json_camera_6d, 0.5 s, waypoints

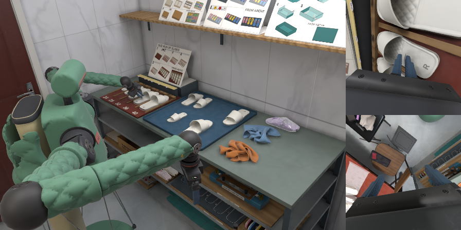R 68 276 1070, 7 87 49, -23 -46 86, 110. L -251 -153 2328, 51 45 73, -53 83 -14, 10. Base. Camera 1043, -8 -87 -49
{"right": {"position": [0.068, 0.276, 1.070], "rotation": [-0.970, 0.175, -0.167, -0.231, -0.463, 0.856], "gripper": 0.110}, "left": {"position": [-0.251, -0.153, 2.328], "rotation": [0.676, 0.316, -0.665, -0.532, 0.835, -0.144], "gripper": 0.010}, "base": [0.000, 0.000, 0.000]}

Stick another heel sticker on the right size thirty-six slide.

{"right": {"position": [0.068, 0.276, 1.070], "rotation": [-0.970, 0.176, -0.166, -0.231, -0.463, 0.856], "gripper": 0.110}, "left": {"position": [-0.261, -0.140, 2.325], "rotation": [0.677, 0.316, -0.665, -0.637, 0.705, -0.313], "gripper": 0.010}, "base": [0.000, 0.000, 0.000]}
